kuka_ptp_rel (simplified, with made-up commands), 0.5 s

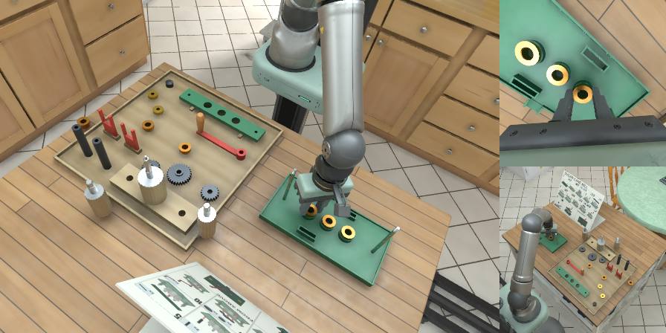R joints -24 39 15 98 -15 43 1, 489 309 41, 2 0 -100, 71 -71 1, 30. Torso joints 536. Base. Camera 924 331 718, -54 -24 -81, -54 84 10

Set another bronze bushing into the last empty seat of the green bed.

PTP_REL {A1 0.14, A2 0.55, A3 0.01, A4 -1.02, A5 0.00, A6 0.51, A7 -0.31}
GRIP(0.0)
